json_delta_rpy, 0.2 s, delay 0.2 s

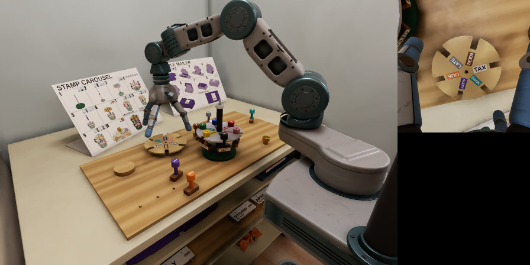R 622 179 113, -1 0 -100, 84 54 -1, 160, tips 0 -93 158, 125 0 138, 0 93 157, -124 0 138. Base. Camera -85 543 452, 73 -53 -43, -60 -80 -2

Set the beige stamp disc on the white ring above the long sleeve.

{"arm": {"position": {"x": 0.4, "y": 0.0, "z": -2.3}, "rotation": {"roll": 0.2, "pitch": 0.3, "yaw": -0.2}}}
